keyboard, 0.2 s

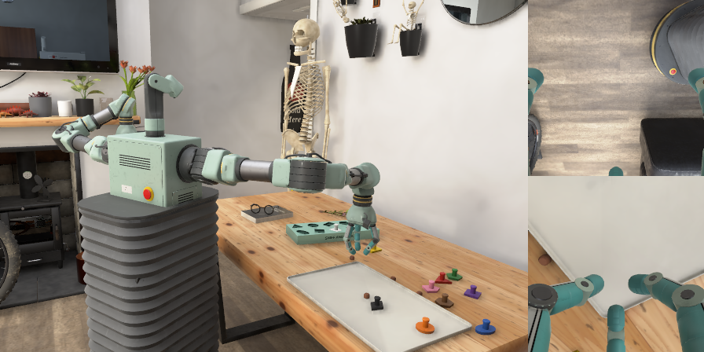R 314 504 1273, 0 100 0, -84 0 55, 29, tips 0 -22 147, 19 11 146, -20 11 147. L -606 322 1868, 0 100 0, 84 0 -55, 142, tips 0 82 147, 71 -41 147, -71 -41 147. Base. Camera 609, 0 21 98, 100 -2 0

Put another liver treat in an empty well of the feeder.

R> d1 f4 s46 q6
